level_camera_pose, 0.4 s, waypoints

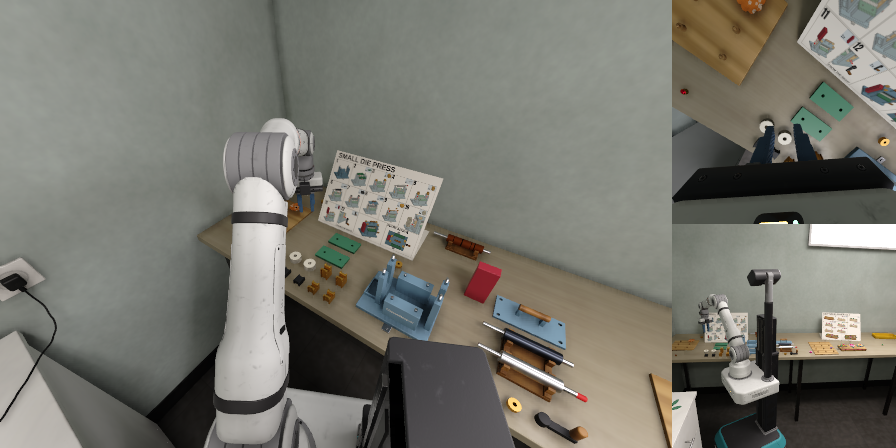R -101 506 705, 0 100 -1, 99 0 14, 26. Base. Head -83 39. Camera 684, 0 63 77, 100 0 0
R475626426500600499599500514026 B500500500 E500500

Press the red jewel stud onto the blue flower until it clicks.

R475626425500600499599500514026 B545499556
